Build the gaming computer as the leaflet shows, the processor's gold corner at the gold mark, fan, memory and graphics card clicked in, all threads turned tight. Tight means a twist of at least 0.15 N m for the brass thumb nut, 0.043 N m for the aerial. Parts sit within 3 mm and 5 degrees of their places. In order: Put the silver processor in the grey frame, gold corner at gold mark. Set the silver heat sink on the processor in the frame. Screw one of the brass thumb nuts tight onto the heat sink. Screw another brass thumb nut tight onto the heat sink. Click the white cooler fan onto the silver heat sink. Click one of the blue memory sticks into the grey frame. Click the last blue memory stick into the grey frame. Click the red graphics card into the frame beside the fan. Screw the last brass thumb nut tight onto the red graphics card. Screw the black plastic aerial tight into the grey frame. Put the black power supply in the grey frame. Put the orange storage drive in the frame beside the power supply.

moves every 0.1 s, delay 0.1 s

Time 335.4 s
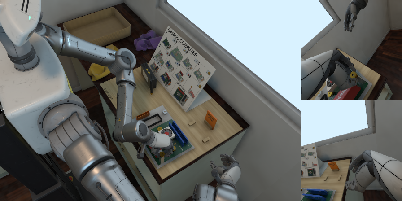C552 R571734355471564571592500538036t514524634i525576635m506577635r489578632e516649258 L514750370500600500401500487017t516467634i525434635m506434635r489457569e467686453

L499499500499515500500t501480494r500500497e505487513
L499499500500517499500t501480493r500500497
L499499500500517500500t501479492i498512496m500511495r500500497
L499499500500517500500t502476491i497512496m500512495r500499497
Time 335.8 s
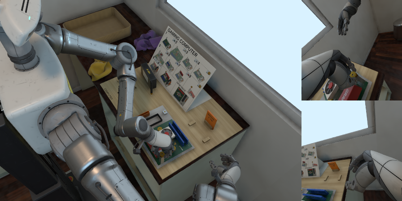C552 R571733355471564571592500538036t514524634i525576635m506577635r489578632e516649258 L514750370501600500400501509015t516466634i526435635m506435635r489456566e469680458

L499499500499516500500t501479493i497510496m500511495r500499497
L499498500499516500500t501476492i497512496m500511495r500499497e504485510
L499499499500517500500t502473489i498514494m501512494r500499498
L498499499500517500500t502472489
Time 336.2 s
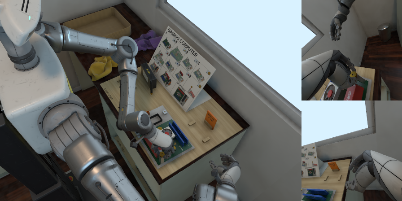C552 R571733355471564571592500538036t514524634i525576635m506577635r489578632e516649258 L514750370500600500405500533014t516466634i525434635m505436635r489455562e470675463

L498498499499517500500t502472489r500498499
L498498499499516500500t501472489i497514495
L498498498499515500500t501472489e507482503
L498498498500512500500t501472489
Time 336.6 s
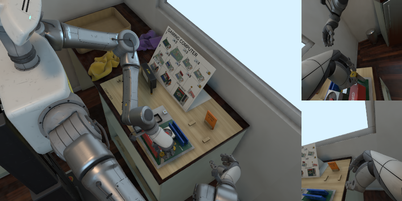C552 R571734355471564571592500538036t514524634i525576635m506577635r489578632e516649258 L514750370501600500415500553014t516466634i526434635m507437634r489453560e472669466

L498498498500509500500t501472489
Lt501472489
L497498497499503500500t501472488i497516494
Lt501472488m499510495
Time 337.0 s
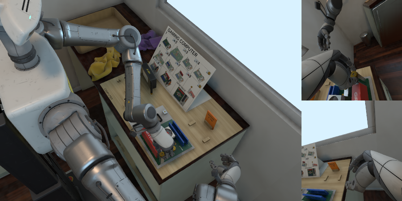C552 R571734355471564571592500538036t514524634i525576635m506577635r489578632e516649258 L514750371501600500421500561014t516466634i526434635m507437634r489453560e473666466

Lt501472488
L498499500500500500500t501472488
Lt501472489
Lt501472489
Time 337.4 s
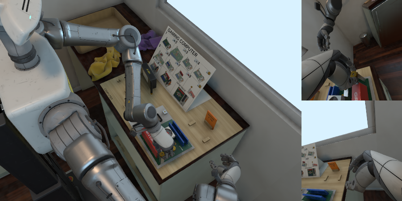C552 R571733355471564571592500538036t514524634i525576635m506577635r489578632e515649257 L514750371500600500422500562014t516465633i527433635m506438634r489453560e473666466

Lt501472489
L499499501t501472489
Lt500472489m501509496
Lt500472489
Lt500472489
Lt500472489
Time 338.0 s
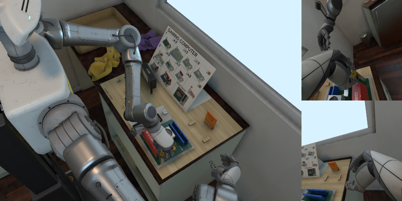C552 R571734355471564571592500538036t514524634i525576635m506577635r489578632e516649258 L514750371500600500422500562014t516465633i527433635m507438634r489453560e473666467

Lt500472489i496517494
Lt500472489
Lt500473489
Lt500473489i496518493
Lt500484495i498510497m500505498
Lt500498500i500501500m500501500
Lt500501500i500499500m500499500
hold
Lt500500499i500500499m500499499
Lt500501500i500499500m500499500
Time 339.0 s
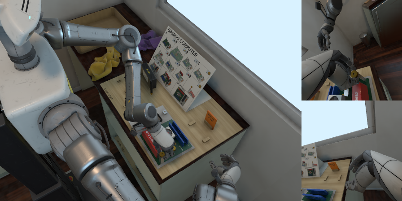C552 R571734355471564571592500538036t514524634i525576635m506577635r489578632e516649258 L514750371500600500422500562018t516468633i527430635m507436634r489453560e473666467

Lt499504500i500496500m500495500
Lt499507500i499492500m500488500r500502505
Lt499505501i499495500m500487501r500503507
Li499498500m500493501r500503507
Li500501500m500499501r500501505
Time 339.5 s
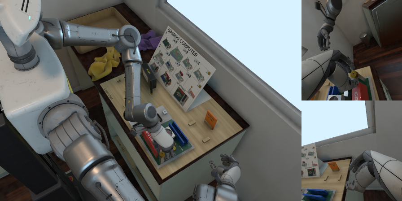C552 R571733355471564571592500538036t514524634i525576635m506577635r489578632e516649258 L514750371500600500422500562034t515474634i526424635m507424635r489456566e473666466

Li500501500m500502500r500500504
hold
hold
L497498496500495500500
